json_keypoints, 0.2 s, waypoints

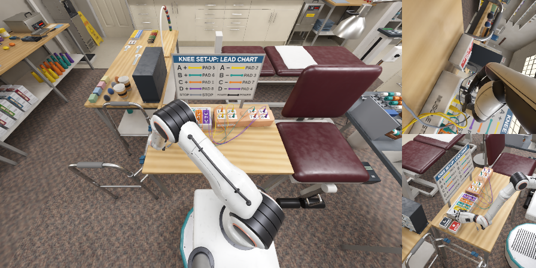R 707 340 100, 73 -62 -28, 64 77 -3, 0, tips 25 55 155, 26 80 157, 9 64 89, -14 61 79, -32 60 72. Base. Head 0 54. Camera 14 159 858, 58 0 -81, 0 -100 0
{"arm": {"points": [619.4, 414.5, 133.8, 700.6, 332.2, 100.2, 713.4, 347.5, 99.6], "thumb": [25.3, 54.6, 155.2], "index": [25.7, 79.8, 157.1], "middle": [9.4, 63.8, 89.2], "ring": [-14.0, 61.0, 79.0], "little": [-31.6, 59.9, 71.7]}, "base": [0.0, 0.0, 0.000], "head": [0.001, 0.951]}

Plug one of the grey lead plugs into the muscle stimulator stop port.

{"arm": {"points": [619.5, 414.6, 136.8, 700.6, 332.2, 103.3, 713.5, 347.5, 102.8], "thumb": [26.3, 64.1, 149.7], "index": [27.7, 69.8, 151.6], "middle": [9.4, 64.3, 87.7], "ring": [-15.0, 62.0, 78.5], "little": [-31.6, 59.9, 70.7]}}
